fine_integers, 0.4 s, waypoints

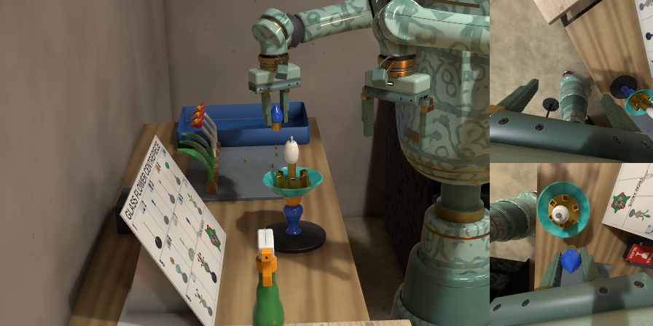R 477 -66 284, -1 0 -100, 100 5 -1, 31. L 409 345 361, -1 0 -100, 42 -91 0, 110. Base. Camera 1118 1500 847, -31 -88 -37, -94 35 -4
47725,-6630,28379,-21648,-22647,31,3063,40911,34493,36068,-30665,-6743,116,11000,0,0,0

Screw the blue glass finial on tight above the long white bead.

47085,-2849,29877,-20396,-23802,65,2081,40898,34493,36072,-30674,-6743,109,11000,7,10,1
